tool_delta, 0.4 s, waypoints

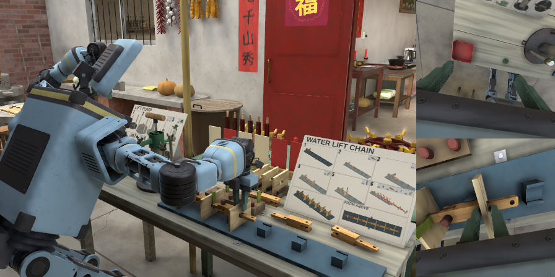R 99 576 1119, 0 100 0, 76 0 -65, 21. L -506 281 1694, 0 100 0, 76 0 -65, 110. Base. Camera 648, -1 29 96, 100 2 0

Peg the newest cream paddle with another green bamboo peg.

R510489447500500499503 L500500500 B500500500
